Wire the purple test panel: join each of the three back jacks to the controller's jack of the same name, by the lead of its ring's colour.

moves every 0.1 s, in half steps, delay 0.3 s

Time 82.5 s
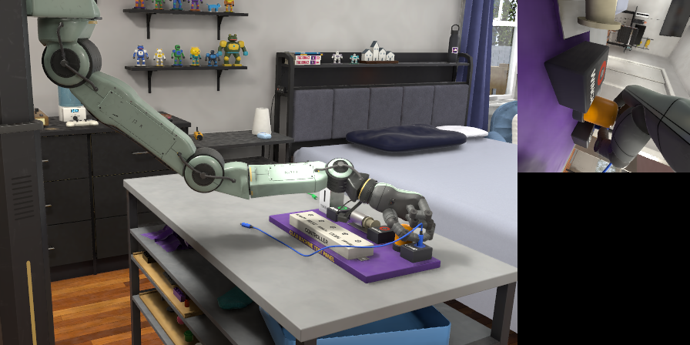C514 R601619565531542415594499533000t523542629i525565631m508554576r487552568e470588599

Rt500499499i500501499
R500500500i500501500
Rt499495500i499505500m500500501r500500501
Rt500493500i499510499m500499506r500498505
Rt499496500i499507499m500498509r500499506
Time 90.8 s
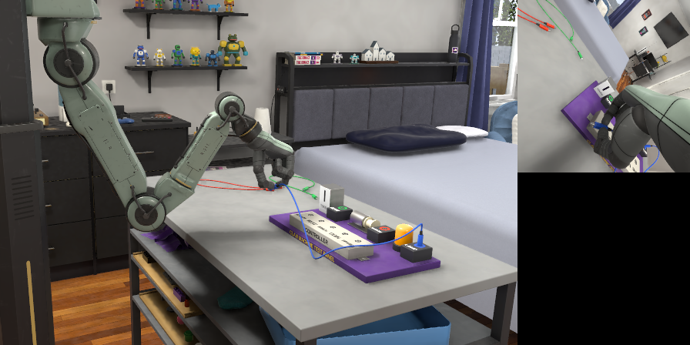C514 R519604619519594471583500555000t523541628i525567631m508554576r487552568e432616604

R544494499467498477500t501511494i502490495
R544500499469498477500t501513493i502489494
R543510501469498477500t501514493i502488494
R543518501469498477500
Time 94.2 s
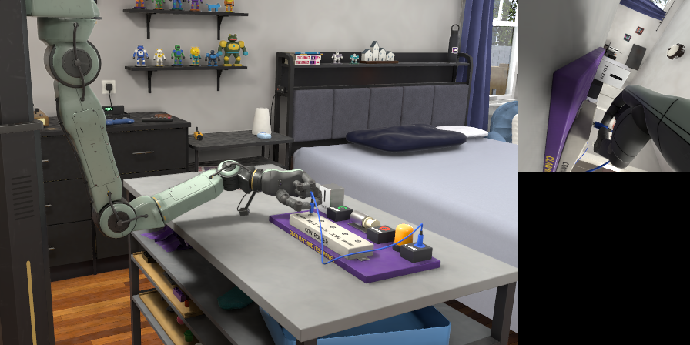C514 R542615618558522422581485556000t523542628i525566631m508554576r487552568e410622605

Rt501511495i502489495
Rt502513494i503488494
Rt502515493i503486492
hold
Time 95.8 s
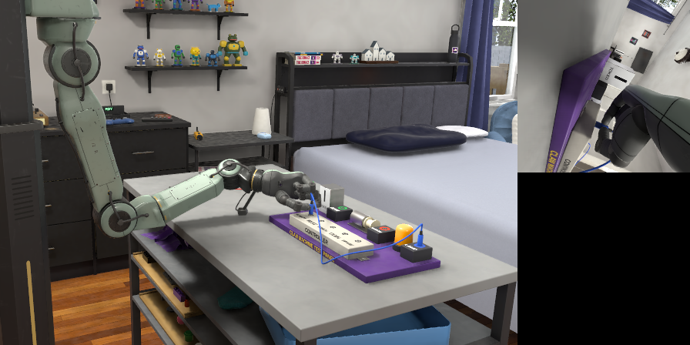C514 R541618618557522421582492557000t522543628i525566631m508554576r487552568e410622606

hold
R502520499
hold
hold
R501522498
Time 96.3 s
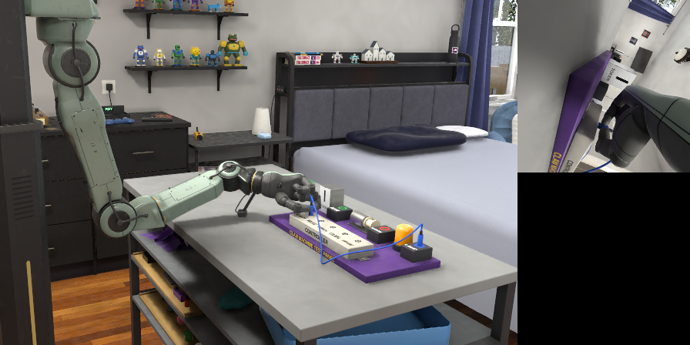C514 R541618618557522421582491557000t521543628i525566631m508554576r487552568e410622606

R501524498
R502514499
R502504501
R502500501
R502498501
R500498500
hold
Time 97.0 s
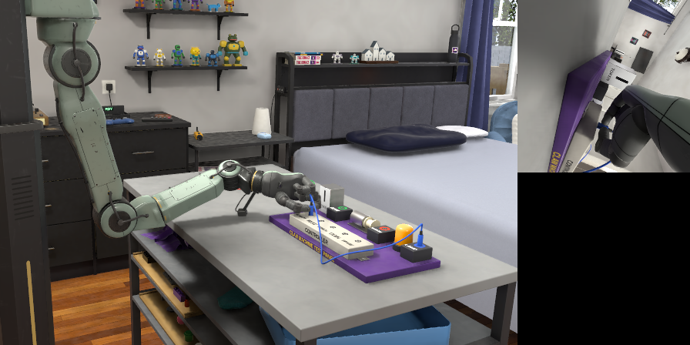C514 R541618618557522421582492557000t522543629i525566631m508554576r487552568e410622606

Rt502518490i504482489r500500499
Rt501514493i503486492m500501498r499501498
Rt500509496i502490495r500500499
Rt500503498i501496498m500499500r500500501
R500500500t500500499i500500499m500499502
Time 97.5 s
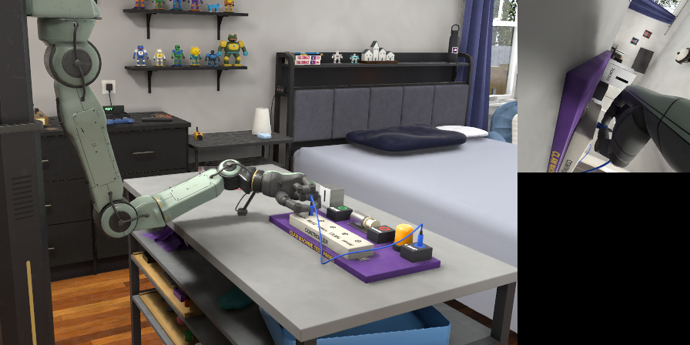C514 R541618618557522421582492557000t523543629i525566631m508554576r487552567e410622606

Ri500501500
R500500500t500499500
R497494505i500501500
R492484514502502499500t500497500i500503500
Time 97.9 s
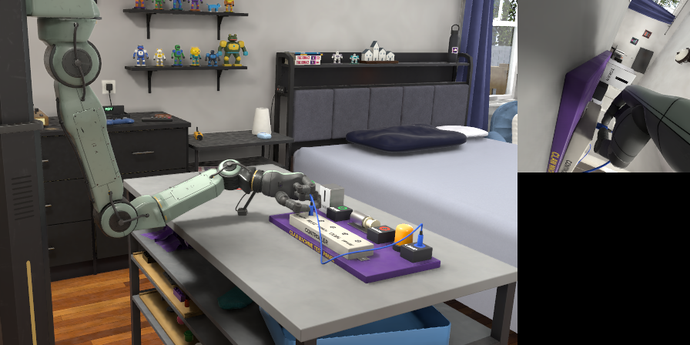C514 R541618618557522421582492557000t523541629i524567631m508554576r486552567e410622606

R484462529509506496500t500494500i499508499m500499504r500498503
R477442539518512496500t499500500i500503499m500499508r500499506
R479434546524516494500t499499500i499503499m500498509r500499506
R484438545527520493500t500496500i499504500m500500507r500499506
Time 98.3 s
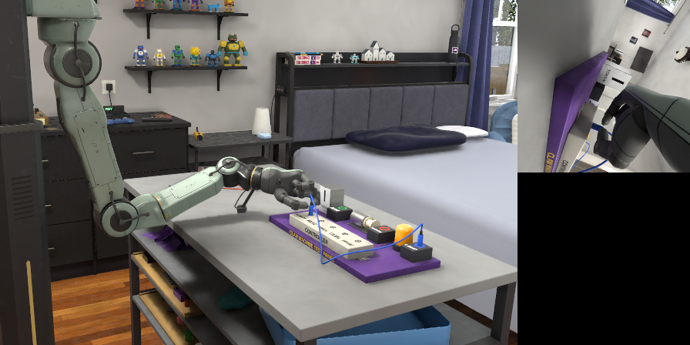C514 R539613621556524420583489555005t523538629i524571631m508553577r486552568e411622607

R489446542529522491500t500496500i499505500m500500505r500498505
R490458543531522492500r500498505
R492470545529522491500m500500502
R491480549529522491500
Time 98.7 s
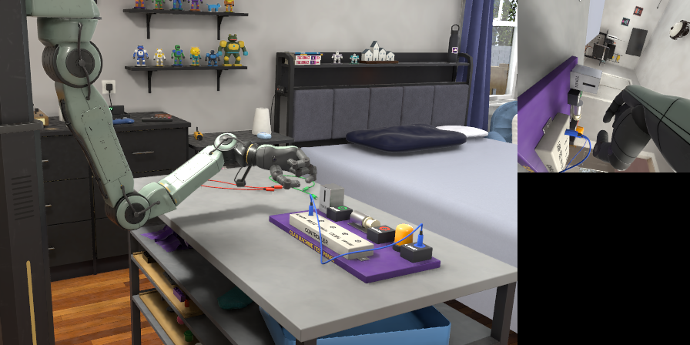C514 R536602630548535419588477542010t522535629i523576631m508552587r486550576e417620614

R492492552529520491500
R492500554529520491500
R491508556529520491500
R493512558530520489500
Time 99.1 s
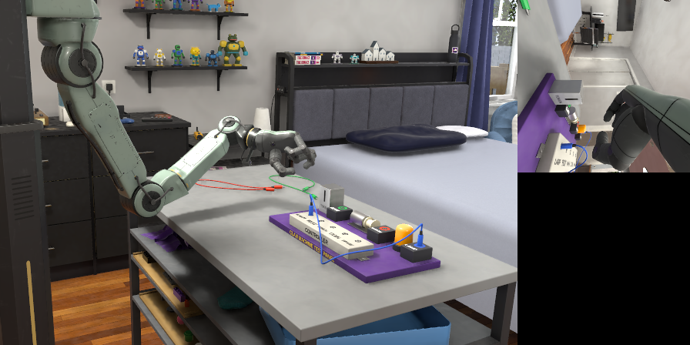C514 R533597642537553423591462517012t522534629i523578631m508552589r486548579e426613627

R493516558530522489500
R492520560529520491500
R490524559529520491500
R490526559532520490500
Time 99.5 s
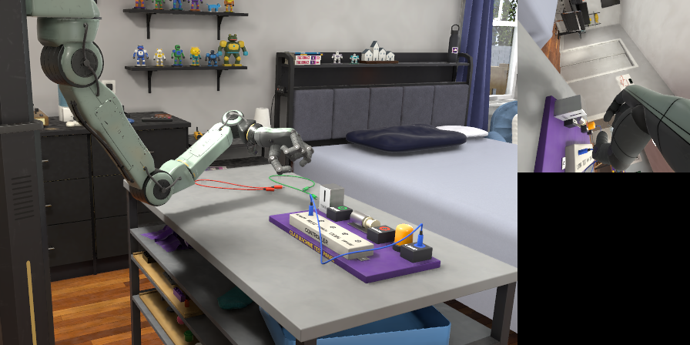C514 R531600655530567432588453493012t522534629i523578631m508552589r486548579e430608636

R490528559532520490500
R490528559529520491500
R490528559529520491500
R490528561532520490500
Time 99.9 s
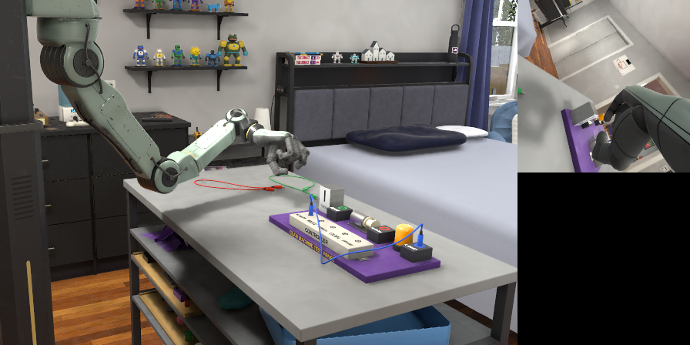C514 R529605667526577442582451472012t522534629i523578631m508552589r486548579e433603643

R490526559532520490500
R488526559529520491500
R486526558529522491500
R484526558532522490500
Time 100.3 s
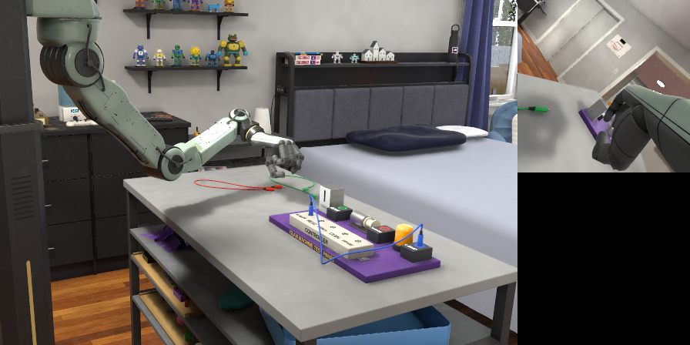C514 R527612681525587457572454448012t522534629i523578631m508552589r486548579e435596651

R482524557532520490500
R483520555529520491500
R482516553529522491500
R480516553531522492500
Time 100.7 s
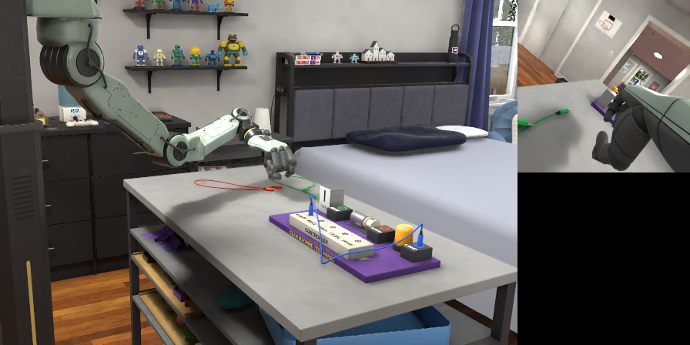C514 R523619696527593475557464426012t522534629i523578631m508552589r486548579e437586661

R478514552531522492500
R476510551529522491500
R472510549529522493500
R471512546529520493500
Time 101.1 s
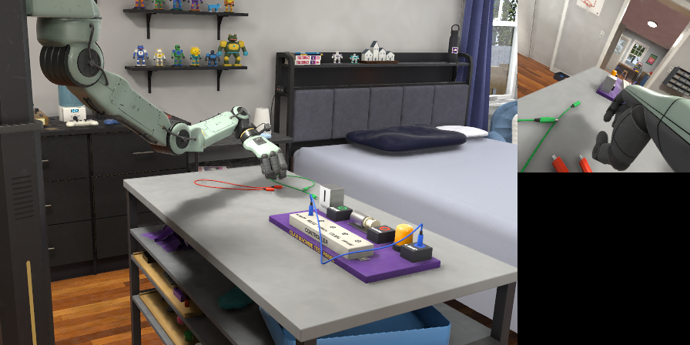C514 R519623709531595492540479411012t522534629i523578631m508552589r486548579e438578667

R478516536524516494500
R483520524518512496500
R490518514
R497512505502502501500
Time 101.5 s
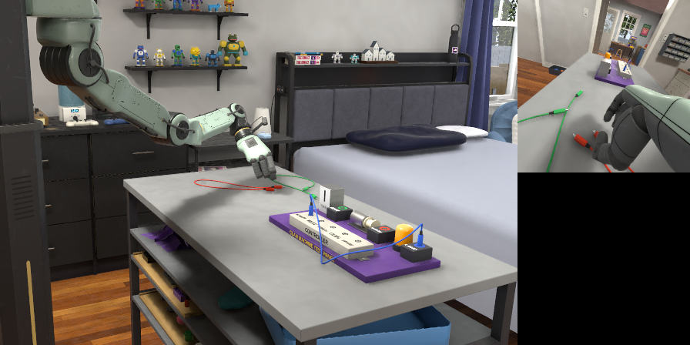C514 R513626719536593506525496403012t522534629i523578631m508552589r486548579e436574671

hold
hold
hold
hold
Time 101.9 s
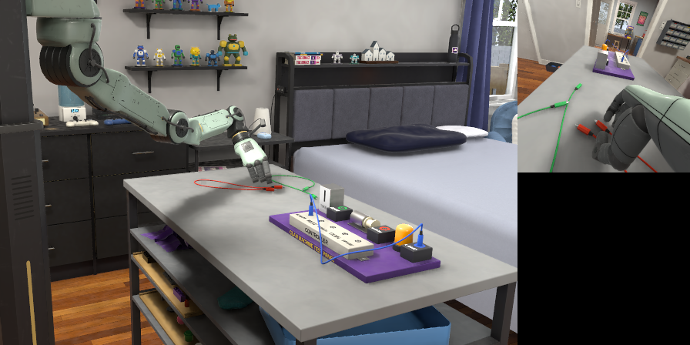C514 R512629721537593508522499403012t522534629i523578631m508552589r486548579e436573672

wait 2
R503508490
R505514483
R505520483500498500500
R504522486
R502522492500498500500
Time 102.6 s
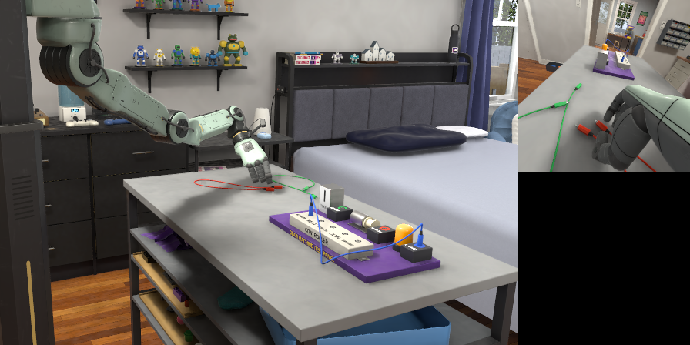C514 R512630720537593508522499403012t522534629i523578631m508552589r486548579e436575671

R501518498t500502500i500498500
R500514500t500505500i500495500
R500510500
R500508500i501495500
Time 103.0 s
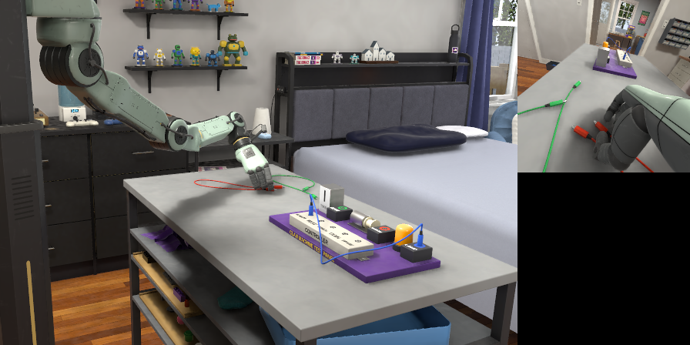C514 R513634717537593508524499403012t522534629i523578631m508552589r486548579e436578669

Ri501495500
R501508498t500502500i501495500
Rt500502500i501495500
Rt500503501i500499500
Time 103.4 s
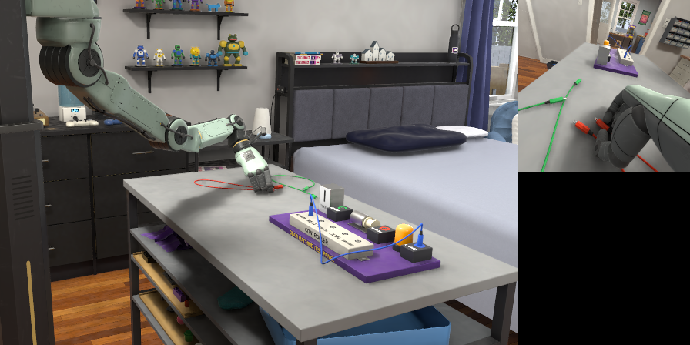C514 R513636718537593509524500403005t522538629i524572631m508552589r486548579e436578669

Rt500502499i500497498
Rt500508496i501491495m500500497r500500497
Rt501513494i502486492m500500496r500500496
Rt501514494i503487493m500500496
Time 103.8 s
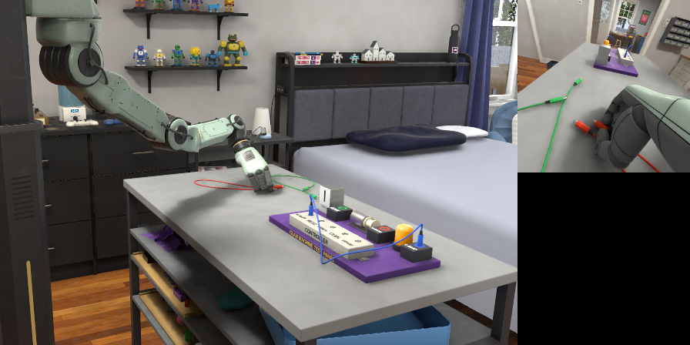C514 R513636718537593509524500403002t523540629i525569631m508552589r486548579e436578669

R499504498500500500500i503488493m500500496r500500497
Ri502488493m500500496r500500497
Rt502513494m500500496r500500497
R499500498t503514494i494491495m500500496r500501497
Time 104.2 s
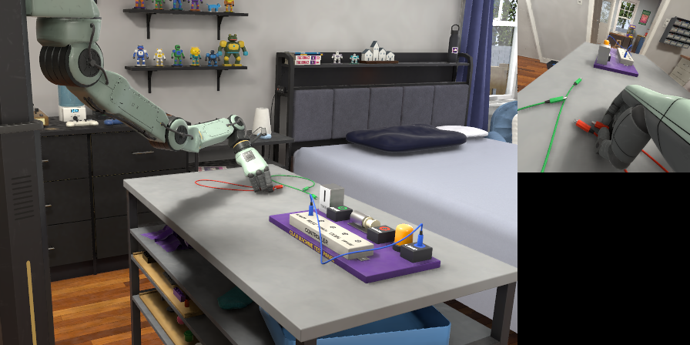C514 R513636718537593509524500403000t522541627i525566629m508552585r486548576e436578669

R499496498
R501488498i496489495m500501497r500501497
R500482500t504510495i498490495m500501497r500501497
R500482500t503506498i499493497r500501497
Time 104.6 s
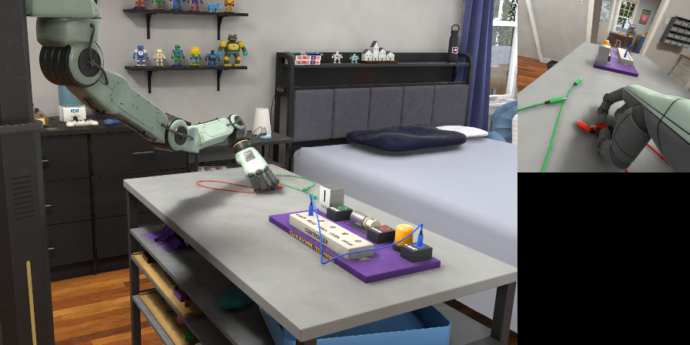C514 R513636718537593509524500403000t520543627i532564629m508552580r486549572e436578669

R500484500m500501498r500501498
R500488500m500501499r500501499
hold
hold
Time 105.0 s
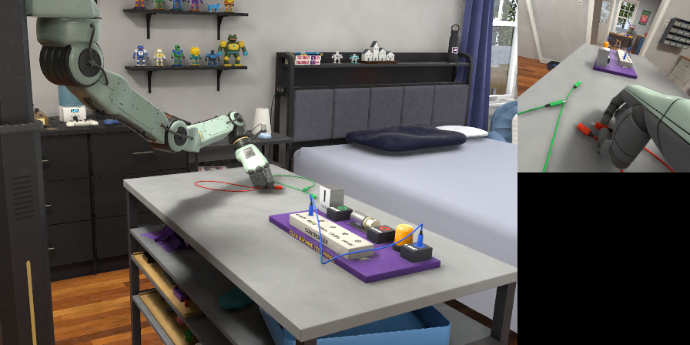C514 R513632717537593509524500403000t520542628i526565631m508553576r486551568e436579668

hold
R503490495498498499500
R510478484496494501500
R525474459486486505500
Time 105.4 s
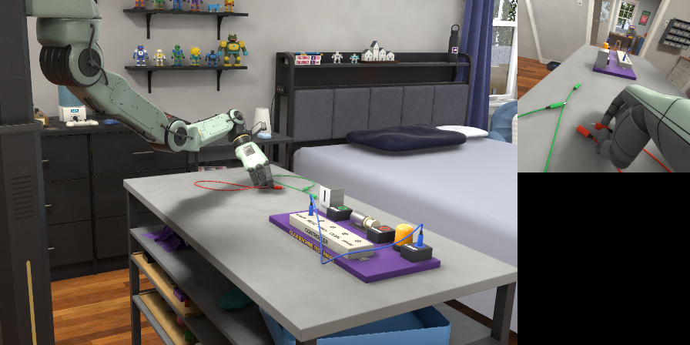C514 R513631717537593509524500403000t521541629i525565631m508554575r486551567e436579668

R538476436479480507500
R542476422477476508500t502508497i501492496
R541478418475476508500t503510496i502491495
R537476417475478510500t503511495i502489494
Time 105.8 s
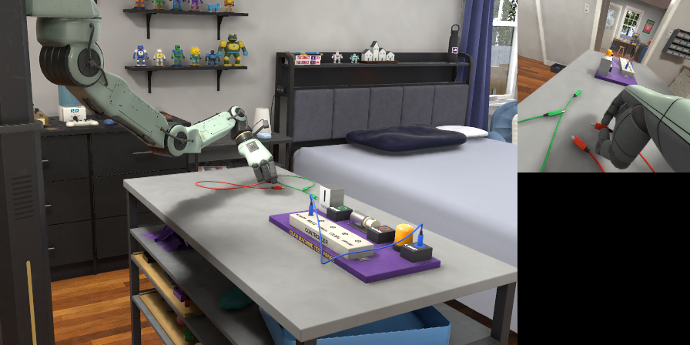C514 R518626709533594504534492406000t521541629i525565631m508554575r486551567e437584663

R536470414474478512500t503513494i502488493
R534466414475478514500t503514493i503487492
R530464413475480514500t503515492i503485491
R527460414475482516500
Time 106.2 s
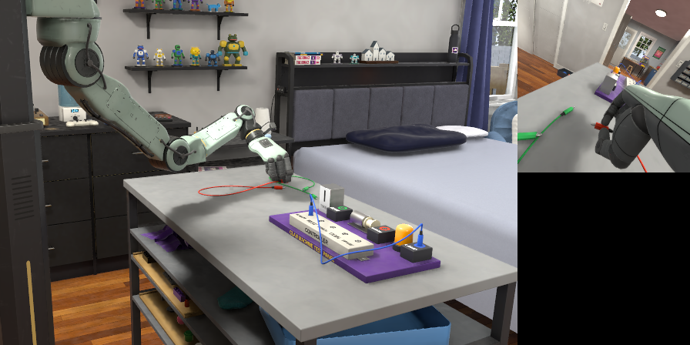C514 R526620690525596492551479417000t521542629i525565631m508554575r486551567e439592654

R527458414475484516500
R525460414474484518500
R525460414474486518500
R525458414476488520500
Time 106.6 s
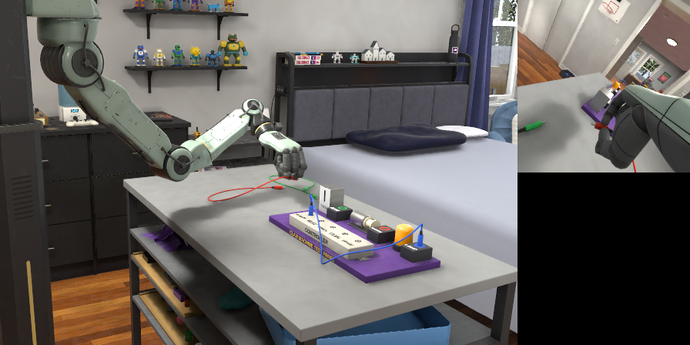C514 R531612673517596479564473428000t521542628i526565631m508554575r486551567e441595648

R525460414475488522500
R527464414475490522500
R528468412475490522500
R525474414475490524500
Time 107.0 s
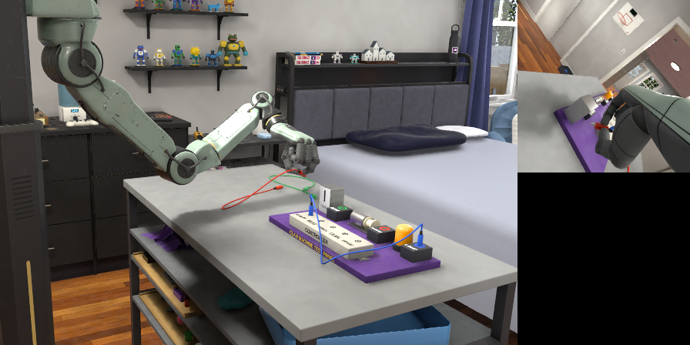C514 R537602650504592461577473442000t521542628i526565631m508554575r486551567e448595640

R525478416475492524500
R527484416475494524500
R526492418474494526500
R526504418476494527500
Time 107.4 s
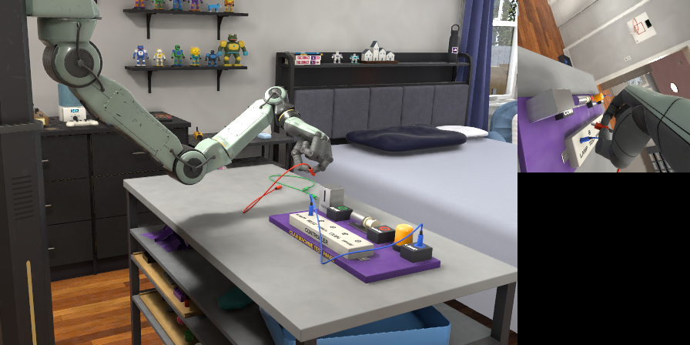C514 R542596630490583445585478452000t521542628i526565631m508554575r486551567e454593634

R526514420477494525500
R523526421475494524500
R525540424475494524500
R523554430477494523500
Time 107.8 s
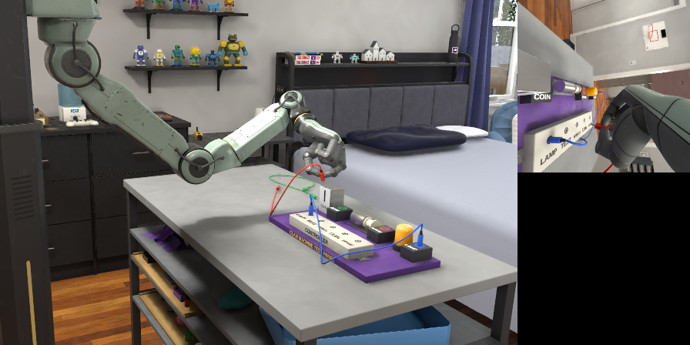C514 R547596611477568430590488459000t521542628i526565631m508554575r486551567e460591628

R518560441483494518500
R510552461489496511500
R505538481495496505500
R502524494498498501500
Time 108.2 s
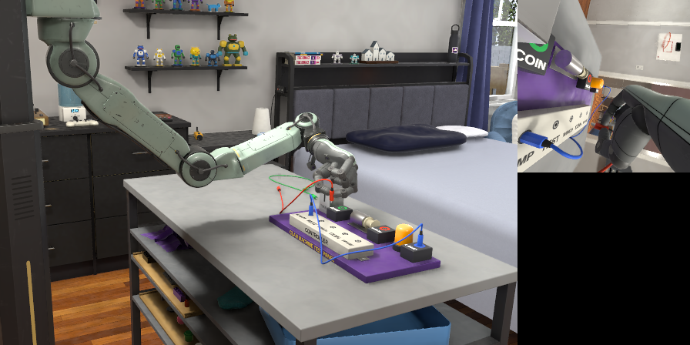C514 R551604596470552420593497463000t521542628i526565631m508554575r486551567e461592623

R501514498t502511495i501489493r500501500
R500506500t502507497i501493496
hold
hold
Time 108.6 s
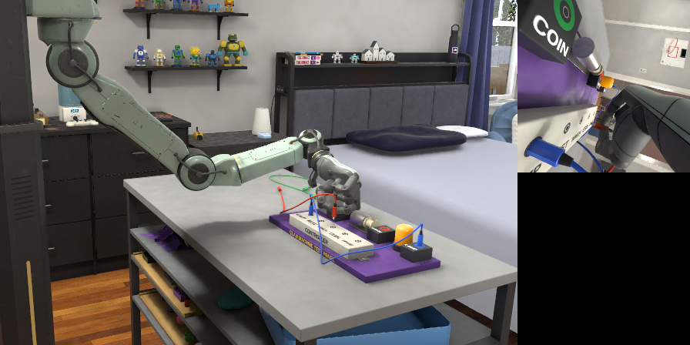C514 R552611592469547417594500465000t521542628i526565631m508554575r486551567e461593620

hold
hold
hold
R500500500
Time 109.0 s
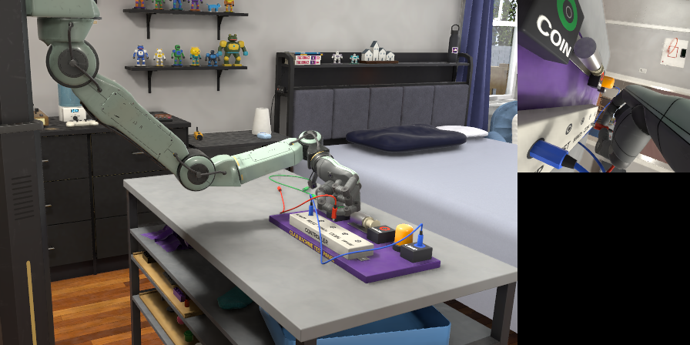C514 R552612592469547417594499465000t521542629i526565631m508554575r486552567e460593620

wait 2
R499506504490500497500
R498512506481500495500
R498512506479502494500i500492495
R501510504483502495500t502510496i500491495
R501508504486500496500t502511495i501489494
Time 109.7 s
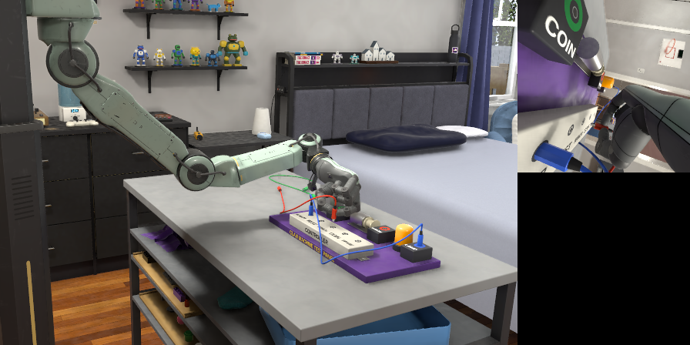C514 R552613592470544415594497465000t521542629i526565631m508554575r486552567e460593621

R499506504490500497500t502510495i502490494
R498506501t502507497i502493496
R498508499
R501510498
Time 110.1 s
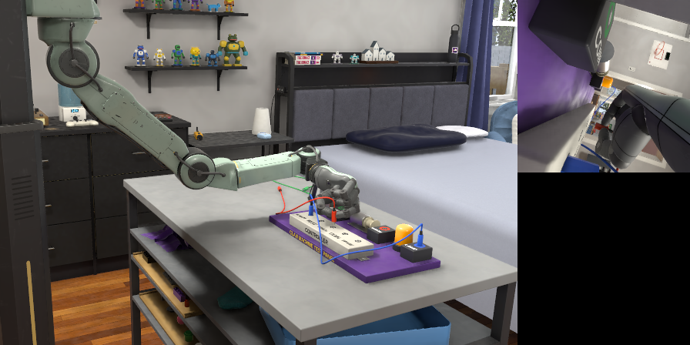C514 R552614593470534411593489465000t521542629i525565631m508554575r486552567e460593623

R501508498499500502500
R500508500502500507500
R499508502504500509500
R500506500502500507500t502508497i500492495
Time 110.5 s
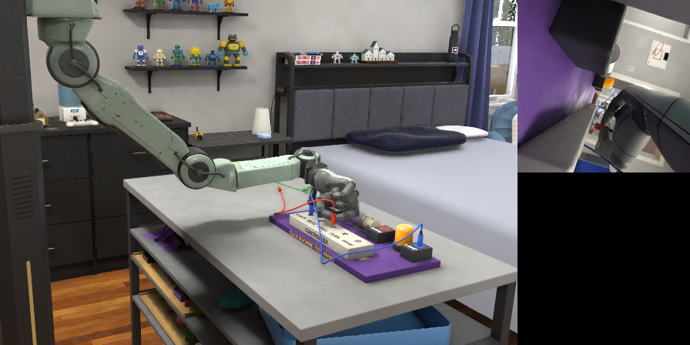C514 R552616593470532410593489465000t521542629i526565631m508554575r486552567e460593623

Rt502509496i501490494
R500504500t503511495i502489493
Rt503512494i502488492
Rt504514494i503487492
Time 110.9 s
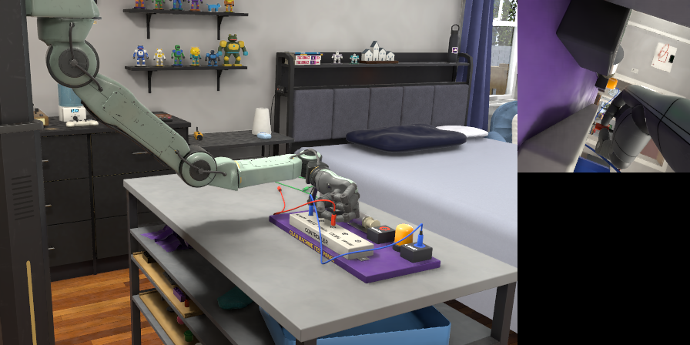C514 R552617593469532411593494465000t520542629i525565631m508554575r486552567e461592623

Rt504515493i503485491
hold
hold
hold
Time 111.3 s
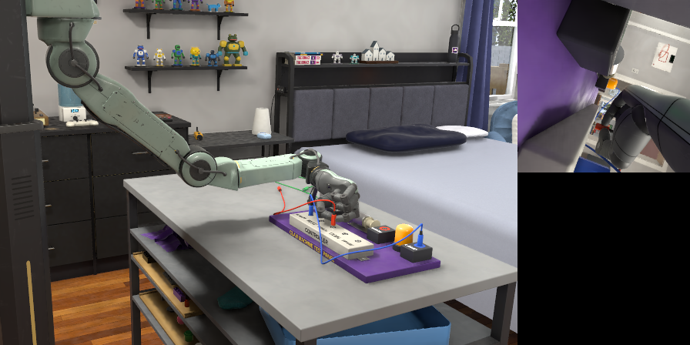C514 R552617593469533411593494465000t520542628i525565631m508554575r486552567e461592623

hold
R498508499t504520489i503481486m500500501
R498512499t505521488i504480485
R498514499t505522488i504479485
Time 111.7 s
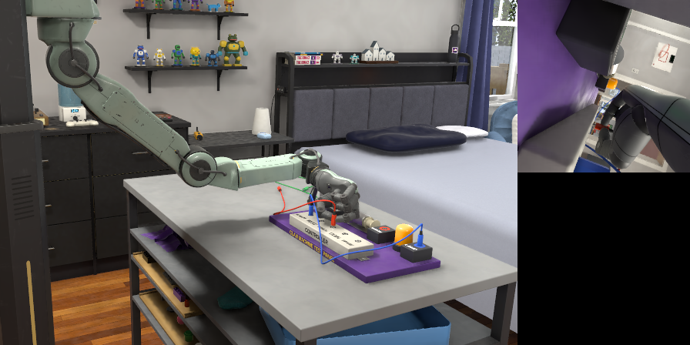C514 R552617593469533411593494465000t520542629i526565631m508554575r486552567e461592623

R498514499
R500518500
R500520500
R500516500
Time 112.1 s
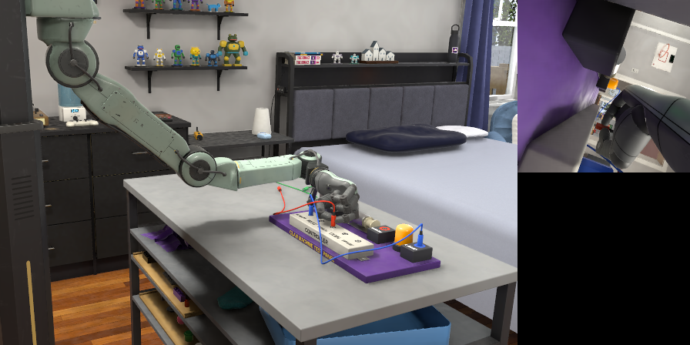C514 R552618593469533411593493465000t520542628i525565631m508554576r486552567e461592623

R500520500
hold
hold
R501522498
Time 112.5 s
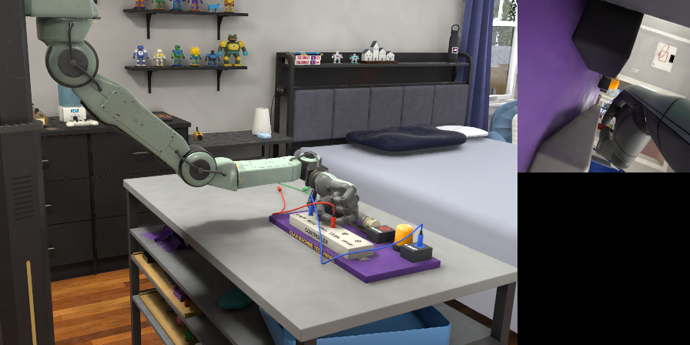C514 R552619593469533411593493465000t519542628i525565631m508554576r486552567e461591623

hold
R500512500
R500502500
R500498500
R500496500
hold
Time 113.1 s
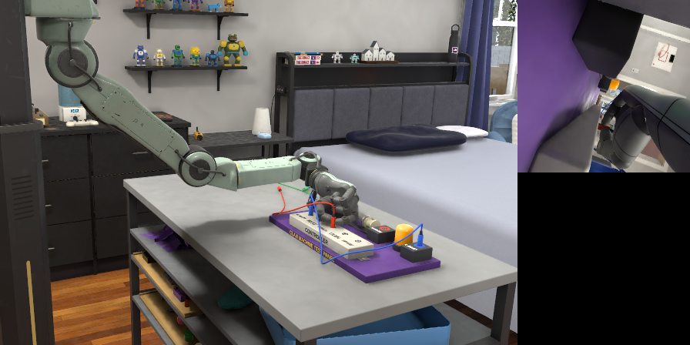C514 R552619593469533411593493465000t519542628i525565631m508554576r486552567e461591623

Rt504518490i504482488m500500499
Rt503514493i503486492m500501498r500500498
Rt502511495i502489494r500500499
hold
R500498500t502508496i502492495m500499500
